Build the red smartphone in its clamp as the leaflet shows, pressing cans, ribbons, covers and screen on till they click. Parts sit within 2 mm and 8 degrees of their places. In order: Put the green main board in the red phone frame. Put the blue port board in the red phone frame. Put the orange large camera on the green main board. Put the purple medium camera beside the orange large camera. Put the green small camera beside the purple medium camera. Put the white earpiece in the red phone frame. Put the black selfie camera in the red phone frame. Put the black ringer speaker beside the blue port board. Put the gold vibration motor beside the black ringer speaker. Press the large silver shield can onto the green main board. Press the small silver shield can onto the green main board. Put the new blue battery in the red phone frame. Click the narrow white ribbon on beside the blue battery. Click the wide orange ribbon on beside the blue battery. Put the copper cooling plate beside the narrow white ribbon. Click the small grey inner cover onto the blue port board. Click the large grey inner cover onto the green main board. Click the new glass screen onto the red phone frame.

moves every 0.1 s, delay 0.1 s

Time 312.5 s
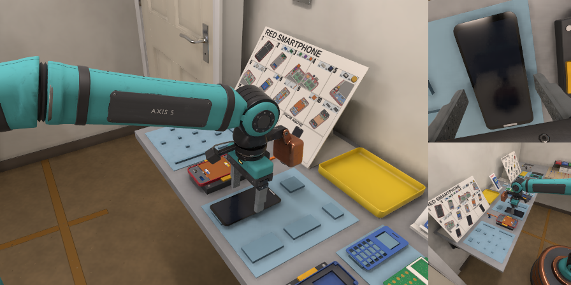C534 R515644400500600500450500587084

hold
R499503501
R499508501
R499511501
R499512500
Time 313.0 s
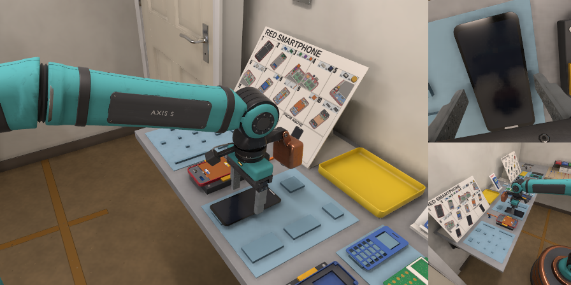C534 R515646400500600500450500587084

R498509500
R498506500
hold
hold
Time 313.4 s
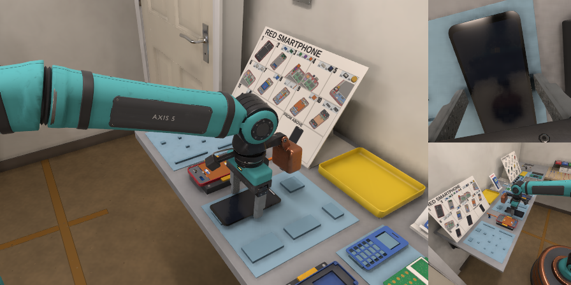C534 R515648400500600500450500587084

hold
hold
R499499499500500500488
hold
hold
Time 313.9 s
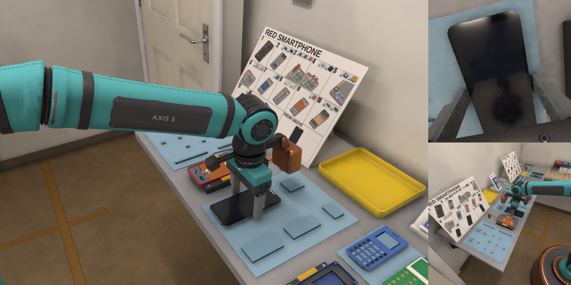C534 R515649400500600500450500587076

R499499500
R499496500
R499491500500500500496
R498484503
R495477508
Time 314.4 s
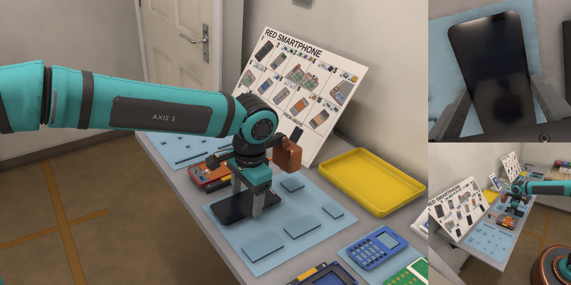C534 R515647400500600500450500587075

R490475518
R485477531
R479483544
R474492554
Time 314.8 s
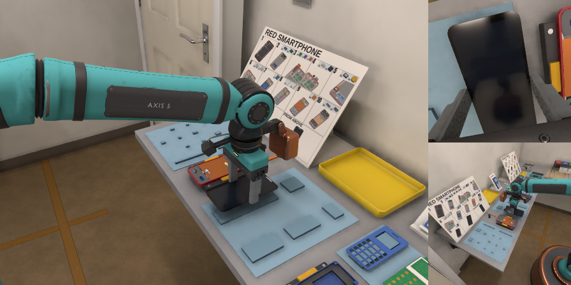C534 R511641407500600500450500587075

R472498558
R472503557
R476505549
R482505537
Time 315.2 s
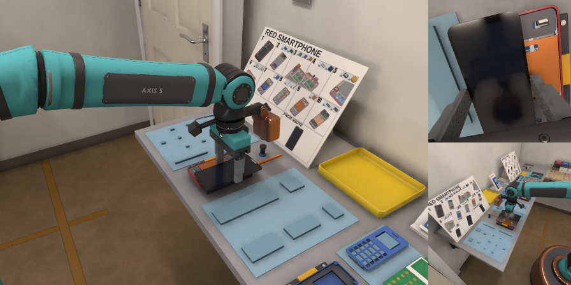C534 R504641422500600499450501586075

R488503524
hold
R496500505
hold
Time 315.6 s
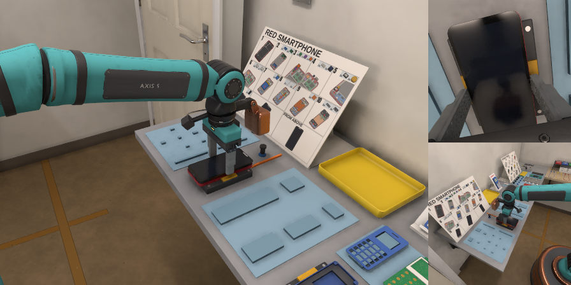C534 R500642430500600500450500586075

hold
hold
R500501500
R500503500
R500504500
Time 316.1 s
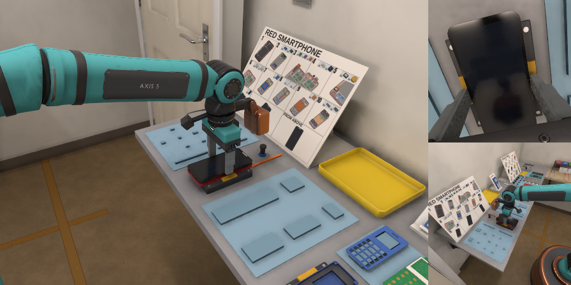C534 R500642431500600500450500587075

R499504499
hold
R499501499
hold
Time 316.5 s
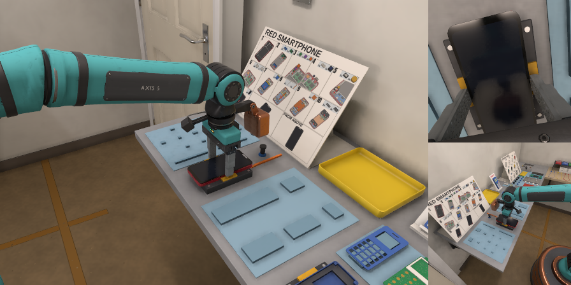C534 R500644430500600500450500587075

hold
R499499500500500500514
R499499500500500500504
hold
hold
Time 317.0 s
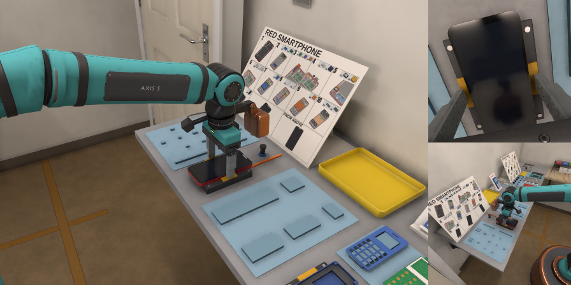C534 R500644431500600500450500587079

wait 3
R499496499
R499494499
hold
R499495500
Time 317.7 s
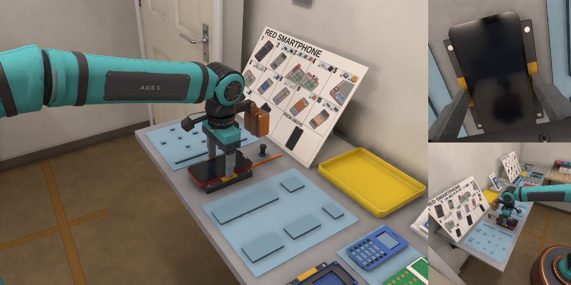C534 R500643430500600500450500587079

hold
R499498500500500500461
hold
hold
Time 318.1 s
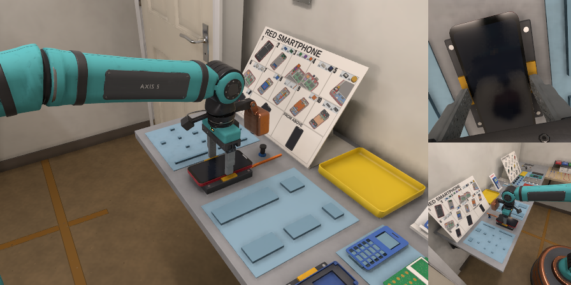C534 R500643431500600500450500587052

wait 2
R499500500
R499502500
R499504500
R500504499
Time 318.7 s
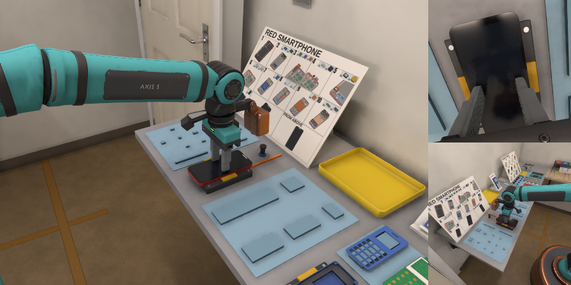C534 R500643431500600500450500587040

hold
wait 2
R499496499
R499489499
R496477498
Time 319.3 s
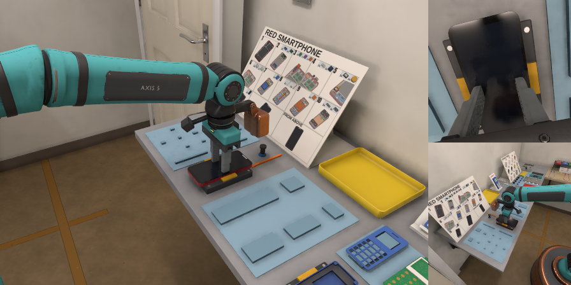C534 R500644431500600500450500586040

R492465496
R486455492
R480450488500500500540
R476449486500500500540
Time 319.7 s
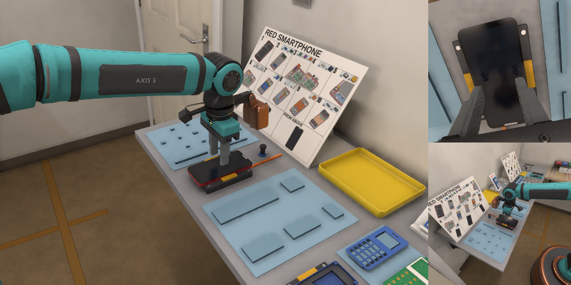C534 R498634429500600500450500587040

R474452486500500500540
R478460488500500500540
R483470491500500500528
R490481495
